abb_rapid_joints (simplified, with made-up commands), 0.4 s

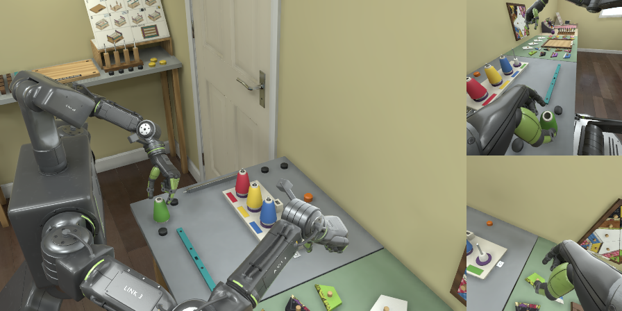R joints 83 52 -68 86 82 -65 31, 594 -235 195, -4 30 -95, 99 13 1, 23, tips 15 20 124, 15 73 125, 7 43 74, -10 40 66, -22 39 59. L joints 73 93 -91 134 119 -43 -13, 261 204 87, -37 -39 -84, -72 70 0, 33, tips 15 -14 124, 15 -80 125, 6 -44 74, -10 -40 66, -21 -39 60. Torso joints 360. Base. Camera 196 -945 978, 22 81 -55, 96 -28 -3
T_ROB_R: MoveAbsJ [82.8,51.9,-68.1,85.9,82.3,-64.9,30.8], v10, fine, tool0;
T_ROB_R: g_MoveTo 23.3;
T_ROB_R: Set_thumb [14.9,19.9,124.2];
T_ROB_R: Set_index [15.1,73.1,124.9];
T_ROB_R: Set_middle [6.6,43.3,73.9];
T_ROB_R: Set_ring [-9.9,40.0,65.8];
T_ROB_R: Set_little [-21.6,38.8,59.3];
T_ROB_L: MoveAbsJ [72.6,92.9,-90.6,133.7,119.3,-43.2,-13.2], v10, fine, tool0;
T_ROB_L: g_MoveTo 32.7;
T_ROB_L: Set_thumb [15.4,-14.0,124.1];
T_ROB_L: Set_index [15.2,-79.8,125.3];
T_ROB_L: Set_middle [6.1,-43.7,74.3];
T_ROB_L: Set_ring [-9.7,-40.3,66.3];
T_ROB_L: Set_little [-21.4,-38.8,59.7];
Set_torso [359.7];
Set_base [0.0,0.0,0.0];

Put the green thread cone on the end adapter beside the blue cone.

T_ROB_R: g_MoveTo 23.8;
T_ROB_R: Set_thumb [15.5,19.8,124.2];
T_ROB_R: Set_middle [6.6,43.3,73.6];
T_ROB_R: Set_ring [-9.9,39.9,65.8];
T_ROB_R: Set_little [-20.9,39.5,59.9];
T_ROB_L: MoveAbsJ [70.1,91.5,-92.5,132.6,117.2,-40.4,-14.5], v60, fine, tool0;
T_ROB_L: Set_thumb [15.4,-14.1,124.1];
T_ROB_L: Set_index [15.2,-80.0,125.3];
T_ROB_L: Set_middle [6.1,-43.7,74.4];
T_ROB_L: Set_ring [-9.8,-40.4,66.4];
T_ROB_L: Set_little [-21.2,-38.8,59.7];
Set_base [0.1,0.1,0.0];
